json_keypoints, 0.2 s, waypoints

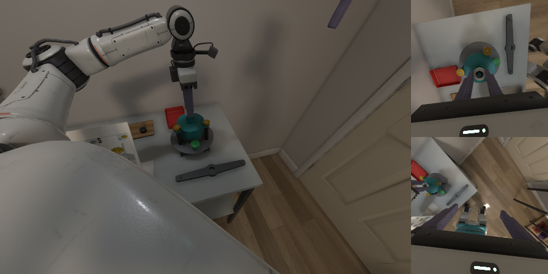R 439 -31 1335, 0 0 -100, 0 -100 0, 128. L 450 342 1041, 0 0 -100, -65 -76 0, 34. Base. Head 35 48. Camera 135 45 1363, 55 38 -74, 57 -82 0
{"right": {"points": [439.0, -30.9, 1455.1, 439.1, 43.2, 1335.1, 439.0, -104.8, 1335.1]}, "left": {"points": [450.0, 341.8, 1161.3, 432.5, 321.2, 1041.2, 467.8, 362.7, 1041.3]}, "base": [0.0, 0.0, 0.000], "head": [0.610, 0.838]}

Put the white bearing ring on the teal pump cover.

{"left": {"points": [450.1, 341.8, 1155.3, 435.3, 324.6, 1035.2, 464.9, 359.3, 1035.3]}, "head": [0.609, 0.837]}
